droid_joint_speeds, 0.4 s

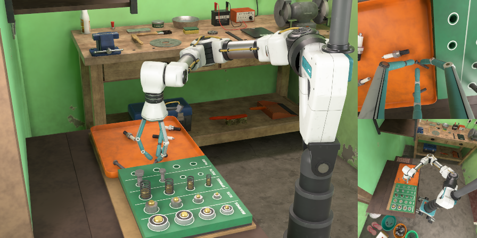R joints 78 37 -82 117 79 -95 8, 519 -84 41, 0 0 -100, 33 94 0, 20, tips 0 -16 200, 15 8 200, -14 8 200. Torso joints 358. Base. Camera 401 1334 825, 3 -91 -41, -100 -3 -1

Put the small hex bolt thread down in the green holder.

[-0.03, 0.00, -0.02, -0.02, -0.04, 0.03, -0.01, 0.88, 0.000, 0.000, 0.000, 0.000, 0.000, 0.000, 0.000, 0.000, 0.000, 0.000, 0.000, 0.000, 0.000]
